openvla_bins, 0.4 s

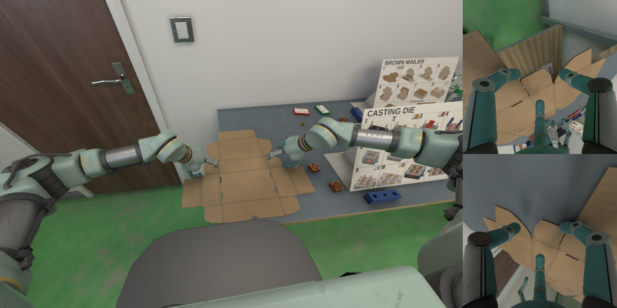R 199 10 694, -33 29 90, -29 87 -39, 73, tips 0 -44 147, 40 22 147, -38 22 146. L -105 46 668, 31 28 91, -40 -83 39, 71, tips 0 44 147, 38 -22 147, -38 -22 147. Base. Head -8 48. Camera 559, 0 -67 -74

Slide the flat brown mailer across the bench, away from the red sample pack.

128 128 128 128 127 128 137 128 128 128 126 128 128 128 128 128 128 128 128 129 129 129 128 128 128 128 128 128 128 128 128 128 128 128 128 128 128
